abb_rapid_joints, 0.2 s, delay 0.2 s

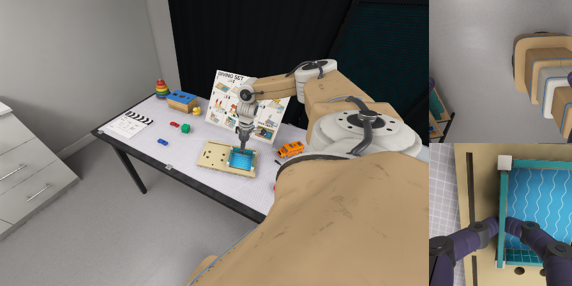R joints 79 72 -102 81 -67 -3 -15, 313 -563 804, -2 -6 -100, -42 91 -4, 0, tips 0 -7 144, 0 8 145. L joints 144 32 -134 87 -84 43 -141, 404 355 1135, 0 0 -100, 0 -100 0, 126, tips 0 75 146, 0 -74 147. Torso joints 511. Base. Head -50 45. Camera 73 -64 1383, 45 -54 -71, -77 -64 0
T_ROB_R: MoveAbsJ [78.5,72.4,-102.5,81.3,-66.8,-3.2,-15.5], vmax, fine, tool0;
T_ROB_R: g_MoveTo 0.0;
T_ROB_R: Set_thumb [0.0,-6.8,144.4];
T_ROB_R: Set_index [0.0,8.5,145.5];
T_ROB_L: MoveAbsJ [144.1,31.9,-134.2,86.6,-83.9,43.1,-140.5], vmax, fine, tool0;
T_ROB_L: g_MoveTo 126.1;
T_ROB_L: Set_thumb [0.0,74.6,146.0];
T_ROB_L: Set_index [0.0,-74.0,146.6];
Set_torso [511.4];
Set_base [0.0,0.0,0.0];
Set_head [-49.9,44.9];

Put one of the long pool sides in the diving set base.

T_ROB_R: MoveAbsJ [78.4,72.2,-102.4,79.7,-66.8,-1.4,-16.8], vmax, fine, tool0;
T_ROB_R: Set_thumb [0.0,23.3,124.2];
T_ROB_R: Set_index [0.0,-34.5,112.3];
Set_head [-49.8,44.9];
